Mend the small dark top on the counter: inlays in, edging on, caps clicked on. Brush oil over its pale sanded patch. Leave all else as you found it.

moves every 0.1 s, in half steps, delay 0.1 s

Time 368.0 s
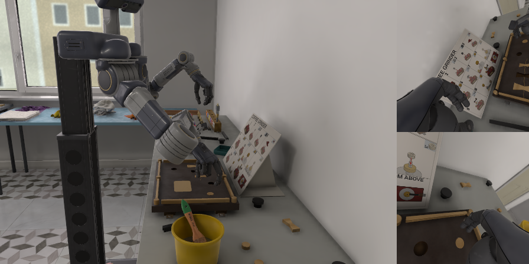C515 R517615504500600501572500431076t515501624i524592626m506592625r490540567l479539560e485560446 L507560615501600500418501557021t515471624i524435626m507435626r490460566l479461560e433556661

R612500427498530501500e502478483
R613498429500530500500e511480496
R613498431499530498500e519482505
R613498431499528498500e526482517
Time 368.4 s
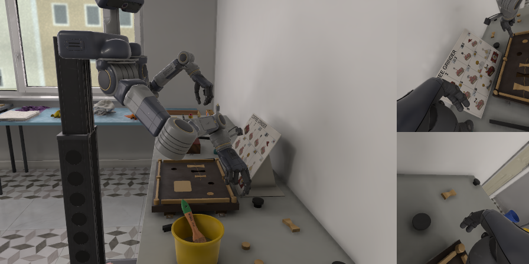C515 R542615488500600500555500416076t515501624i524592626m506592625r490540567l479539560e487556444 L507560615501600500418501557021t515471624i524435626m507435626r490460566l479461560e433556661

R613500431499528498500e534480526
R614502430499528498500e541480538
R611508432500528500500e547480552
R595522444500524500500
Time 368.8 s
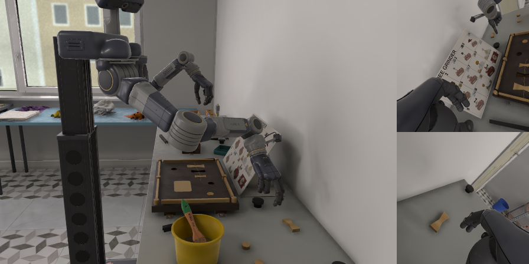C515 R567616472499600500535501406076t515501624i524592626m506592625r490540567l479539560e495551452 L507560615501600500418501557021t515471624i524435626m507435626r490460566l479461560e433556661

R576538455499520498500
R547544470498512497500
R518544487
R502530499499500498500
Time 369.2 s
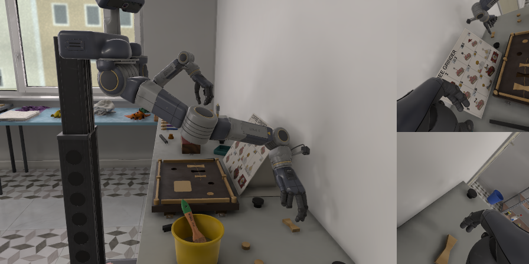C515 R579623465499600500526501403076t515501624i524592626m506592625r490540567l479539560e500551462 L507560615501600500418501557021t515471624i524435626m507435626r490460566l479461560e433556661

R497512502
hold
hold
R500512500499502498500
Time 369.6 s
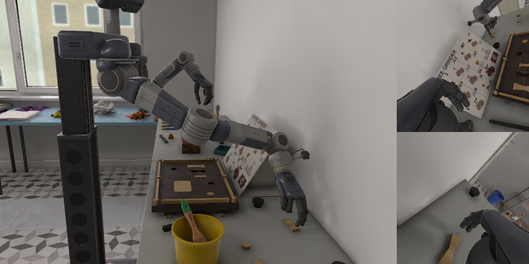C515 R579626465500600500526500403076t515501624i524592626m506592625r490540567l479539560e501553465 L507560615501600500418501557021t515471624i524435626m507435626r490460566l479461560e433556661

R502524499499504498500
R502526499
R499524498t500506501i500497500m500496500
R497524499t500507501i500496500m500495500
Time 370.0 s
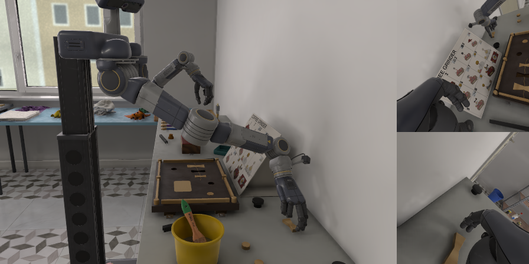C515 R580631465500600500524500403074t515503624i524591626m506591626r490540567l479539560e501555469 L507560615501600500418501557021t515471624i524435626m507435626r490460566l479461560e433556661

R497522499t500506500i500496500m500495500
Ri500496500m500495500
R496504500t500502500i500496500m500495500
R497504502t500504500i500496500m500495500
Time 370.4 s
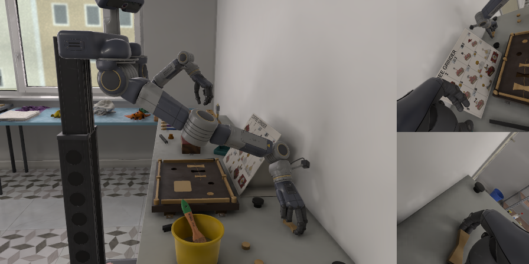C515 R580634465501600499524499403062t515509624i524586626m506586625r490540567l479539560e501556471 L507560615501600500418501557021t515471624i524435626m507435626r490460566l479461560e433556661

Ri500495500m500495500
Rt500499500i500500499m500495500
Rt500507500i500497500m500496500r500500499l500500499
Rt501517499i499493500m500493499r500500497l501500497
Rt501525497i499489500m500490499
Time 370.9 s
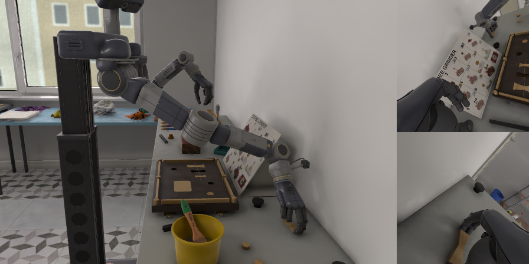C515 R580634465501600499524499403061t515509624i524584625m506584625r490540566l479539560e501556471 L507560615501600500418501557021t515471624i524435626m507435626r490460566l479461560e433556661

Rm500489498r500500497l501500497
Rt502524496i499487499m500488498r500500497l501500497
R497500499m500487498r500500497
R497484499r500500497l500500498
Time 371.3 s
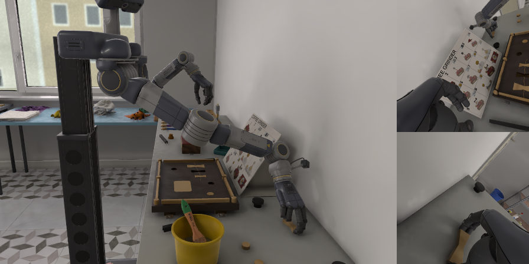C515 R580634465501600499524499403057t515511624i524583626m506584625r490540562l479539556e501556471 L507560615501600500418501557021t515471624i524435626m507435626r490460566l479461560e433556661

R497460499
R496422500r500501497l500500498e502468460
R490398506500498500500e500458449
R469392518500490500500e489464437
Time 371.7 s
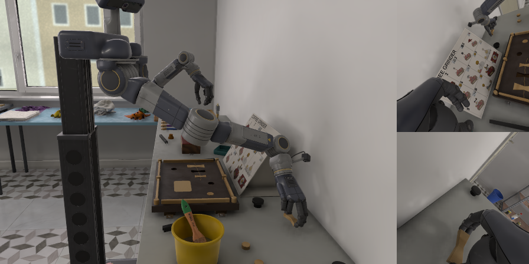C515 R580625466501600500524499403057t515511624i524583626m507583625r490540559l479539554e501552466 L507560615501600500418501557021t515471624i524435626m507435626r490460566l479461560e433556661

R447400536501482502500m499488498r500501498l500501499e477472433
R424426552501474502500e472486440
R404458566500468500500e468502449
R395480574500464500500r499501499l500501499e468512461
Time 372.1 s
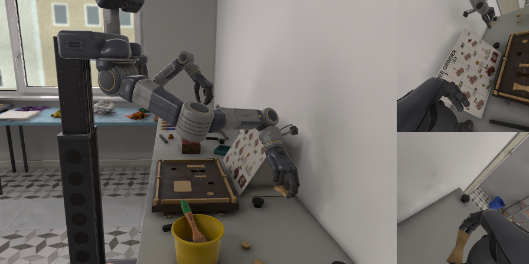C515 R569605473501600500536499407057t515511624i524583626m506583625r490541557l479540552e497547451 L507560615501600500418501557021t515471624i524435626m507435626r490460566l479461560e433556661

R391494578501462502500e473516474
R391500578501462502500e479516484
R391500578501462502500e487514494
R394502583501462502500e497516506
